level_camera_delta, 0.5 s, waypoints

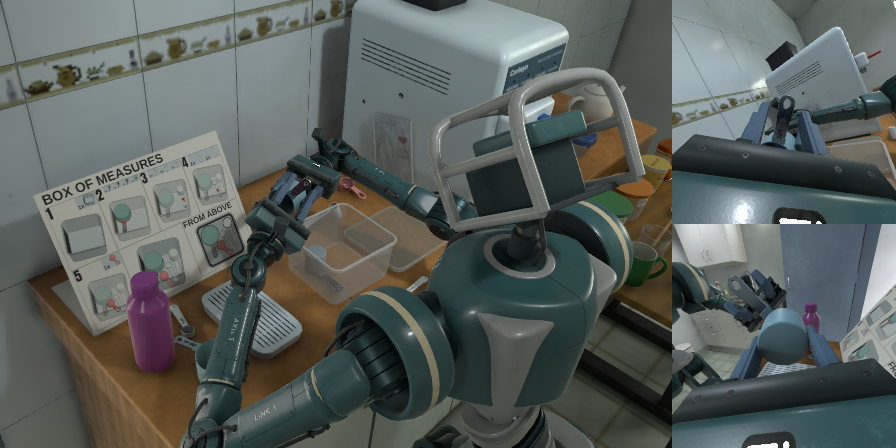R -48 719 1064, -46 -3 -89, -88 -13 46, 59. L -26 664 1013, 39 -36 84, 78 61 -10, 42. Base. Camera 956, 4 59 80, 100 -6 0

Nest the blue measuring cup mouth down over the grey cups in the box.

R500500500500500500493 L490496498492502478540 B500500500
